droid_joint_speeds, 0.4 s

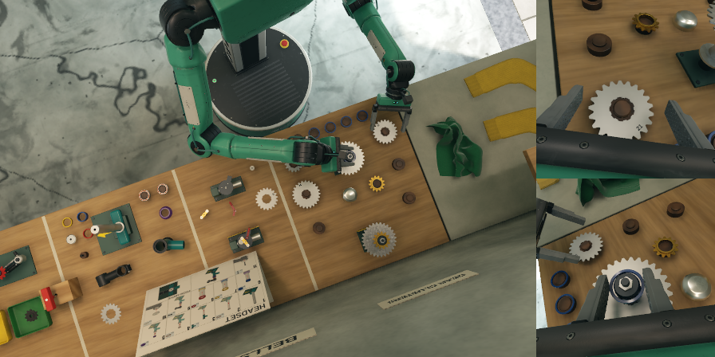R joints 40 18 -43 103 -127 67 -11, 618 42 140, 34 70 -63, 90 -44 -1, 42. L joints 4 20 -3 116 -141 66 -19, 590 237 50, 67 -42 -61, -52 -85 0, 102. Torso joints 664. Base. Camera 652 -290 1457, -8 4 -100, 48 88 0

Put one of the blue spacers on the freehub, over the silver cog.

[-0.08, 0.01, -0.03, -0.06, -0.02, -0.11, -0.07, 0.71, 0.00, 0.00, 0.00, 0.00, 0.00, 0.00, 0.00, 0.07, 0.000, 0.000, 0.000, 0.000]
